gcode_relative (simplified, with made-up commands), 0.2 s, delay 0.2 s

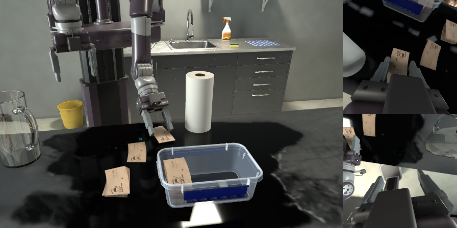R 434 -249 208, 0 0 -100, 0 -100 0, 94. L 566 -36 22, 73 -7 -68, -9 -100 0, 55. Camera 1259 -400 445, -78 46 -42, 50 86 0

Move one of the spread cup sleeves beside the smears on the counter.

T2 G91 G1 X0.2 Y-0.6 Z-3.2 A0.0 B0.0 C0.0 S51.8
